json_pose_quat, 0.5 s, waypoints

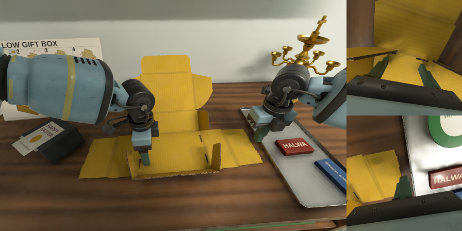R 503 -343 39, 0 -1 -100, -4 -100 1, 0. L 524 31 15, 0 0 -100, 100 -3 0, 80. Base. Head -8 41. Camera 218 -13 427, 74 -11 -66, -14 -99 0
{"right": {"position": [0.503, -0.343, 0.039], "rotation": [0.003, 1.000, -0.020, 0.001], "gripper": 0.000}, "left": {"position": [0.524, 0.031, 0.015], "rotation": [0.001, 0.719, 0.695, -0.001], "gripper": 0.080}, "base": [0.000, 0.000, 0.000], "head": [-0.145, 0.722]}

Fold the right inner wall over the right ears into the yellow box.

{"right": {"position": [0.505, -0.345, 0.018], "rotation": [0.000, 1.000, -0.019, -0.001]}, "left": {"position": [0.525, 0.049, 0.005], "rotation": [-0.001, 0.721, 0.693, 0.002]}, "base": [-0.001, 0.000, 0.000]}
